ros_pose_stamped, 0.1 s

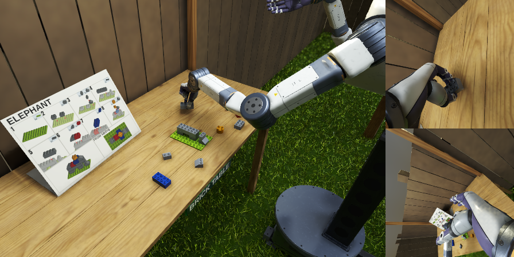R 499 -84 482, 16 98 7, 90 -12 -41, 96, tips 15 -12 123, 21 106 124, 4 106 125, -13 107 122, -28 104 102. L 680 303 56, 20 21 -96, -74 68 0, 26, tips 15 -25 124, 24 -65 126, 7 -66 125, -10 -40 63, -21 -39 56. Base. Camera -49 1059 735, 53 -58 -62, -73 -68 0
right_pose: {position: {x: 0.4990, y: -0.0838, z: 0.4818}, orientation: {x: -0.602, y: -0.322, z: -0.446, w: 0.579}}
right_gripper: {position: 0.0960}
right_thumb: {thumb_x: 0.0149, thumb_y: -0.0120, thumb_z: 0.1231}
right_index: {index_x: 0.0211, index_y: 0.1056, index_z: 0.1242}
right_middle: {middle_x: 0.0039, middle_y: 0.1063, middle_z: 0.1253}
right_ring: {ring_x: -0.0126, ring_y: 0.1067, ring_z: 0.1216}
right_little: {little_x: -0.0282, little_y: 0.1044, little_z: 0.1022}
left_pose: {position: {x: 0.6804, y: 0.3031, z: 0.0557}, orientation: {x: -0.397, y: 0.905, z: 0.058, w: 0.137}}
left_gripper: {position: 0.0255}
left_thumb: {thumb_x: 0.0147, thumb_y: -0.0248, thumb_z: 0.1242}
left_index: {index_x: 0.0242, index_y: -0.0649, index_z: 0.1256}
left_middle: {middle_x: 0.0069, middle_y: -0.0657, middle_z: 0.1252}
left_ring: {ring_x: -0.0098, ring_y: -0.0400, ring_z: 0.0628}
left_little: {little_x: -0.0208, little_y: -0.0395, little_z: 0.0562}
base: {forward: 0.0000, left: 0.0000, turn_left: 0.000}

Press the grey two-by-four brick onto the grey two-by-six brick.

right_pose: {position: {x: 0.4984, y: -0.0832, z: 0.4821}, orientation: {x: -0.602, y: -0.322, z: -0.446, w: 0.579}}
left_pose: {position: {x: 0.6457, y: 0.3273, z: 0.0779}, orientation: {x: -0.327, y: 0.934, z: 0.045, w: 0.138}}
left_gripper: {position: 0.0107}
left_thumb: {thumb_x: 0.0185, thumb_y: -0.0587, thumb_z: 0.1113}
left_index: {index_x: 0.0213, index_y: -0.0474, index_z: 0.1195}
left_middle: {middle_x: 0.0053, middle_y: -0.0496, middle_z: 0.1182}
left_ring: {ring_x: -0.0099, ring_y: -0.0400, ring_z: 0.0606}
left_little: {little_x: -0.0206, little_y: -0.0400, little_z: 0.0541}
